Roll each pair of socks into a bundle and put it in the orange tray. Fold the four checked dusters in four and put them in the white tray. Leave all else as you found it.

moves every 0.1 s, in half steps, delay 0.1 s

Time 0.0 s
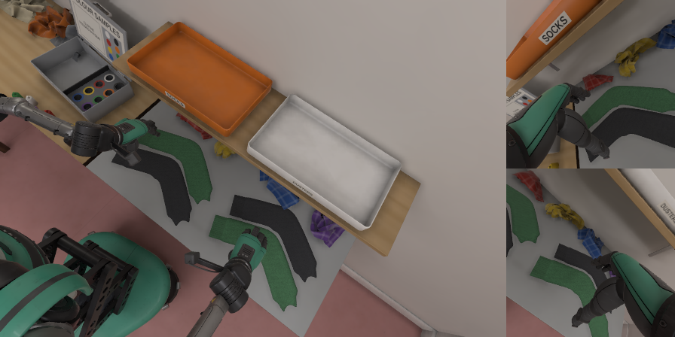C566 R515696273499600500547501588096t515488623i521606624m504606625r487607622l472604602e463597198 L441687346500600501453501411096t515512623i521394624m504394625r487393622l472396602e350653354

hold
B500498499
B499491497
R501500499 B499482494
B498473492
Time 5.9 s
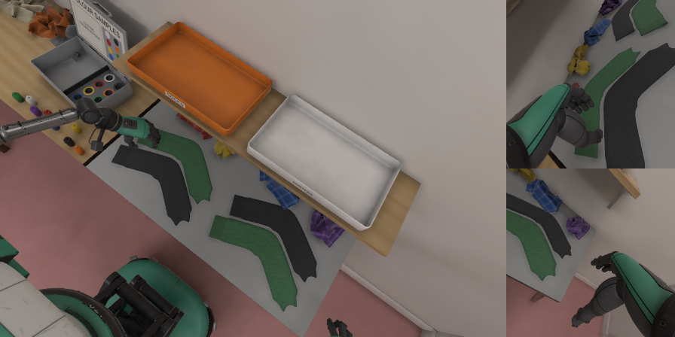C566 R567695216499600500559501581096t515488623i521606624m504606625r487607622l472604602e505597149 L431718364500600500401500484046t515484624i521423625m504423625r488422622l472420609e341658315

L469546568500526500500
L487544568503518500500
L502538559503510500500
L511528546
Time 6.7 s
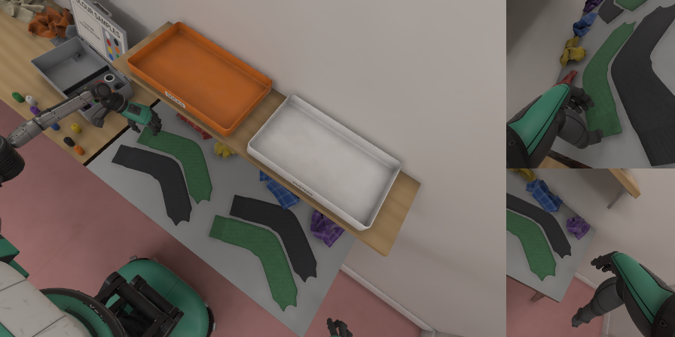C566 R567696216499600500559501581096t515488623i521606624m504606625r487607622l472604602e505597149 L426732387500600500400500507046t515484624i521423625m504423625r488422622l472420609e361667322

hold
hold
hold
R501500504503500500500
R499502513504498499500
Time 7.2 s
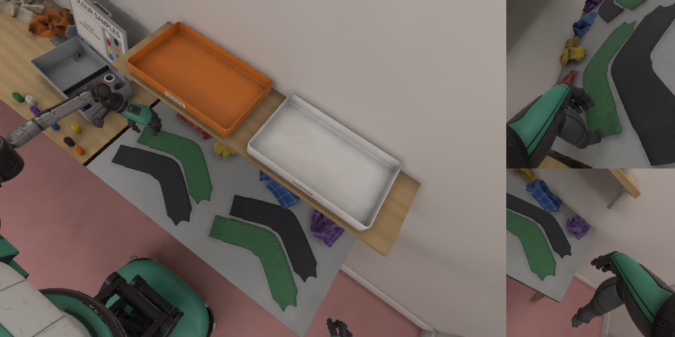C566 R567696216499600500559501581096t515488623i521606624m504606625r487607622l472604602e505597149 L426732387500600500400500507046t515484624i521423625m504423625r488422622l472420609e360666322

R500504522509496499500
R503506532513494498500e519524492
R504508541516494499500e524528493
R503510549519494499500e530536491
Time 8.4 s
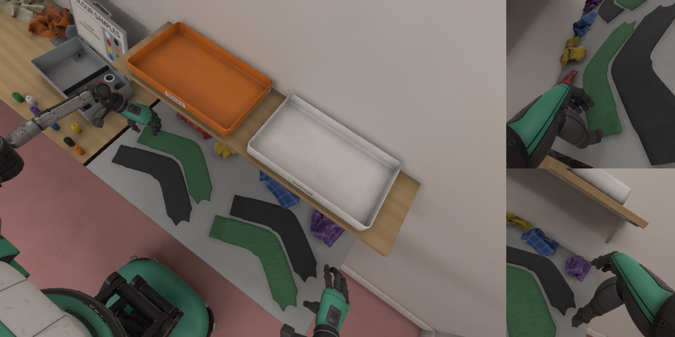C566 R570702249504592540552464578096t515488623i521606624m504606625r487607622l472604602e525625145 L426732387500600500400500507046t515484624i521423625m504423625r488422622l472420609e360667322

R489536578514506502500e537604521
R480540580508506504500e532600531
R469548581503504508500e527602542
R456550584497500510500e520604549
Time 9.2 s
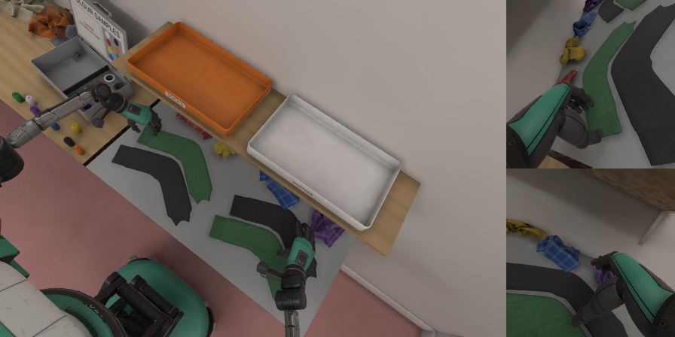C566 R554722287495590543555466576096t515488623i521606624m504606625r487607622l472604602e536668162 L426732387500600500400500507046t515484624i521423625m504423625r488422622l472420609e360667322

R420528578483480493500e485580584
R415520574481478491500e479570585
R412514569481474491500e473562587
R408504567483472490500e467552589
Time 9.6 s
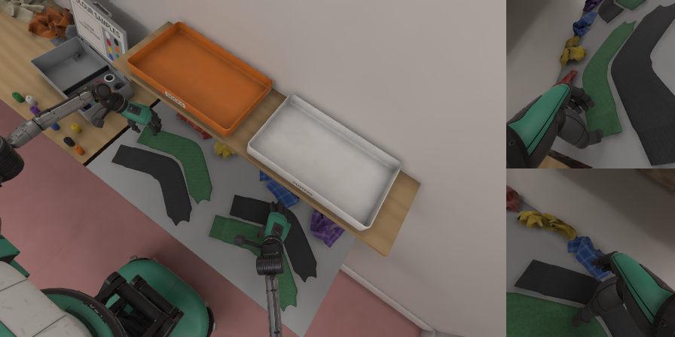C566 R539728302493595531543475586096t515488623i521606624m504606625r487607622l472604602e533686180 L426733387500600500400500507046t515484624i521423625m504423625r488422622l472420609e360667322

R405502559483470490500e463546587
R403494553483468490500e461536584
R402488544484466491500e457528579
R404482538487466492500e457522571
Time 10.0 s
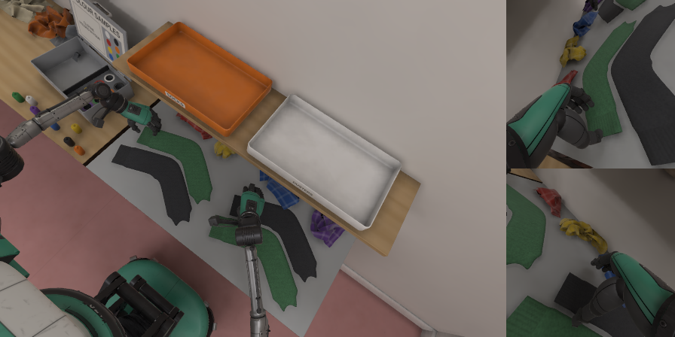C566 R519728315494598517521485597096t515488623i521606624m504606625r487607622l472604602e526696199 L426732387500600500400500507046t515484624i521423625m504423625r488422622l472420609e360667322

R409480530488468494500e458518566
R415480525491468494500e459512560
R423478520492470496500e462506554
R432478514492474496500e464504547
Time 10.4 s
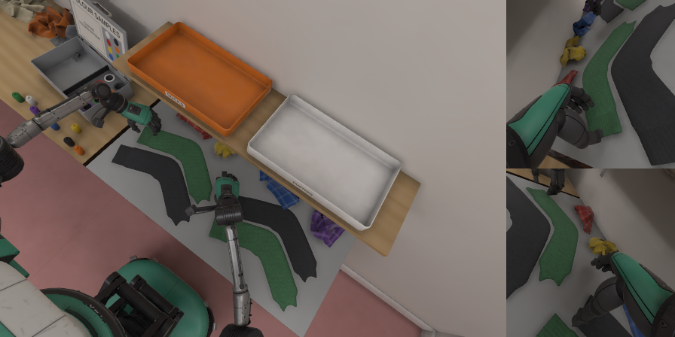C566 R497724322497600505492494600096t515488623i521606624m504606625r487607622l472604602e517699214 L425732387500600500400500507046t515484624i521423625m504423625r488422622l472420609e360667322

R441478510494476495500e467502540
R450480508497480495500e473500531
R460484506498484497500e480498524
R472490502497488500500e485500518
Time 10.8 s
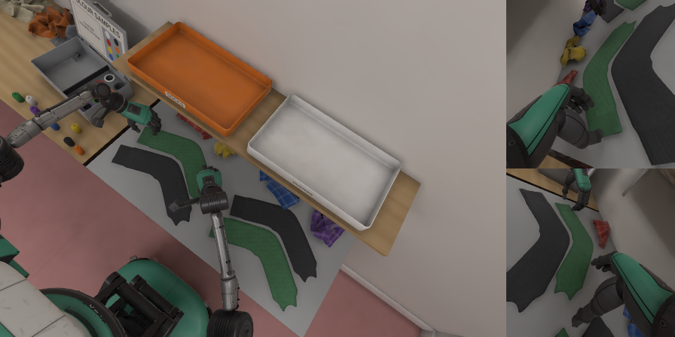C566 R485719324500600501475499597096t515488623i521606624m504606625r487607622l472604602e510700223 L425732387500600500400500507046t515484624i521423625m504423625r488422622l472420609e360667322

R484492501498492501500e490500510
R493496500
R497498500500500500500
hold
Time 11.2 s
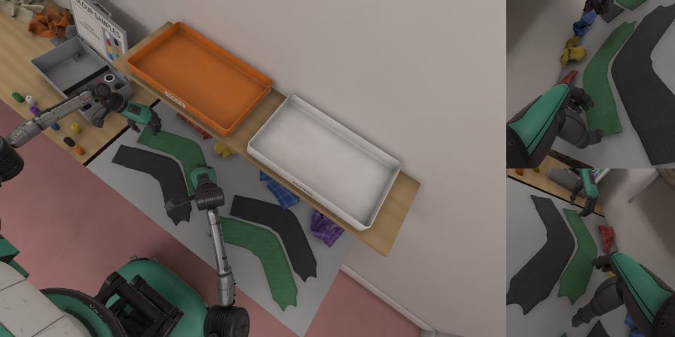C566 R482718325500600500471500596096t515488623i521606624m504606625r487607622l472604602e508700226 L425732387500600500400500507046t515484624i521423625m504423625r488422622l472420609e360666322

hold
R496510505t500504501i500497501m500496500r500496500l500497502 L499500498
R494520512t500509501i500491501m500491500r500491500l500493504e505494504 L499502498
R490528517t500510501i500489501m500488500r500488500l500491504e509490506 L498504497
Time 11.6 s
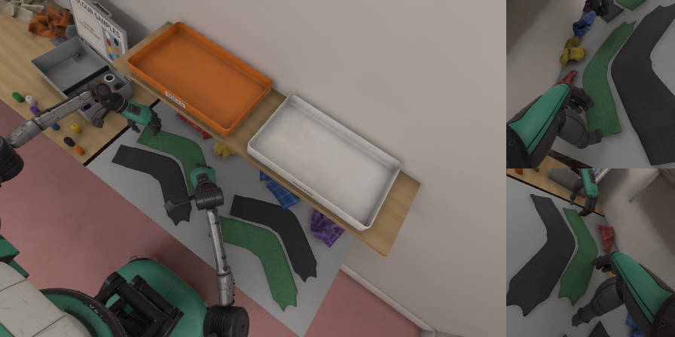C566 R481720326500600500471500596096t515490624i521604625m504604625r488604622l472603603e507700226 L425733387500600500400500507046t515484624i521423625m504423625r488422622l472420609e360667322

R489530520t500513500i500488500m500488500r500488500l501491504e501494509 L499506496
R487534519t500512500i500489500m500488500r500488500l501492503 L498506497
R487534519t500512500i500489500m500488500r500488500l500491502 L498506497
R490538514t500512500i500489500m500488500r500488500l500491501 L499504498
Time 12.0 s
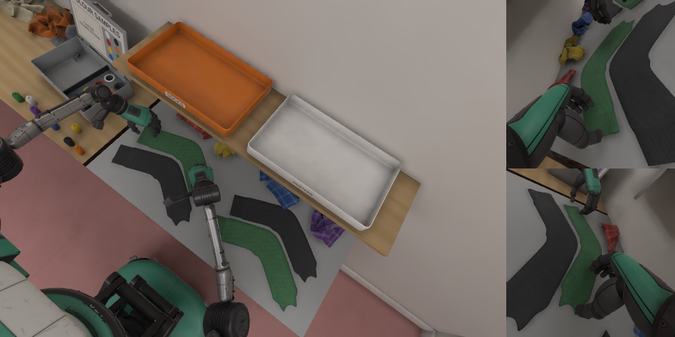C566 R479726329500600500471500596071t515504624i521590626m504590625r488590622l473593608e507699228 L425734386500600500400500507046t515484624i521423625m504423625r488422622l472420609e360667322

R494538509t500505500i500496500m500495500r500495500l500494500 L499506498
R498534504t500503500i500495500m500495500r500496500l500495500 L500506497
R498526501t500498500i500499500m500499500r500498500l500496500 L500504497
R499514498t500510499i500494499m500497499 L500502500
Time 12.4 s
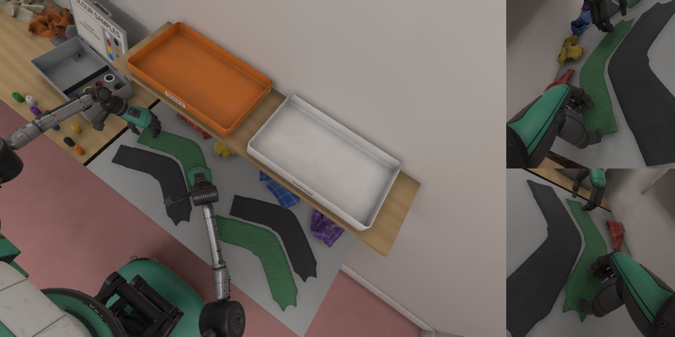C566 R478735332500600500471500596051t515514624i521579626m504579625r488580622l472582609e505700229 L425735386500600500400500507046t515484624i521423625m504423625r488422622l472420609e359668322

R499504498t500501500i500498500m500499500
R500500500t500507500i500496500m500497500
Rt500498500i500501500m500500501
hold
Rm500501500
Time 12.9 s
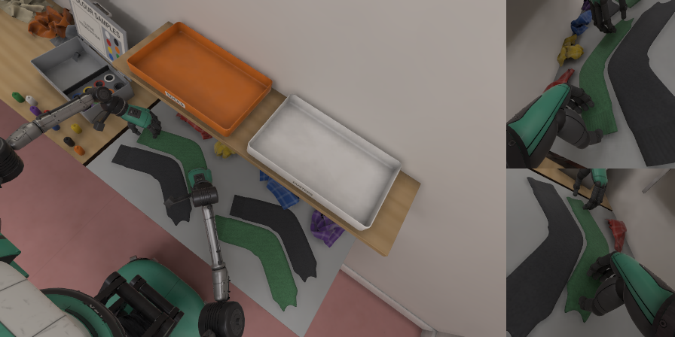C566 R478736332500600500471500596043t515519624i521576625m504577625r488578622l473580609e504701228 L425736386500600500400500507046t515484624i521423625m504423625r488422622l472420609e360668322

R500498500
hold
R500498500
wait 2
R500502500 L500502500
R499506498 L499506498
R499508498 L499508498
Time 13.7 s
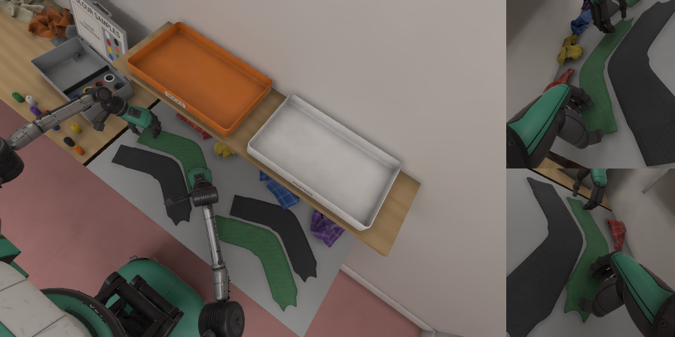C566 R478736332500600500471500596046t515516624i521577625m504578625r488578622l473580609e504700228 L425736386500600500400500507046t515484624i521423625m504423625r488422622l472420609e360668322

R500510500 L500508500
R500510500 L502508499
R499510498 L502510499
R499510498 L502510499
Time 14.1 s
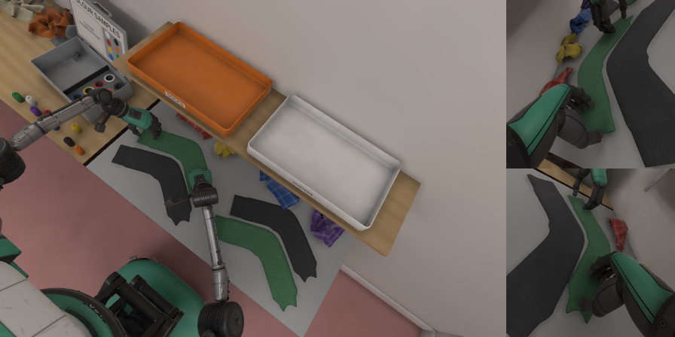C566 R477738332500600500471500596046t515516624i521577625m504578625r488578622l473580609e504701228 L425738386500600500400500507046t515484624i521423625m504423625r488422622l472420609e360669321

R500510500 L500510500
R500508500 L500508500
R500500500 L500500500
hold
